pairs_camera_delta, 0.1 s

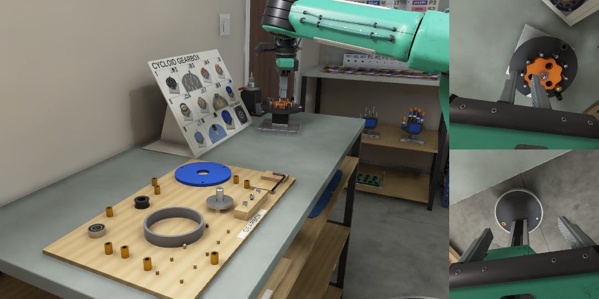R 499 -383 1159, 0 95 32, 62 -25 74, 110. L 197 -191 1346, -1 94 34, 3 -34 94, 23. Base. Camera 403, 0 -94 -33

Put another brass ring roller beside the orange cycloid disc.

R: position x=+0 y=+0 z=+0 | L: position x=-19 y=+19 z=-48 rotation rx=-0.6 ry=-0.7 rz=-0.8 | base forward=+0 left=+0 turn_left=+0.0
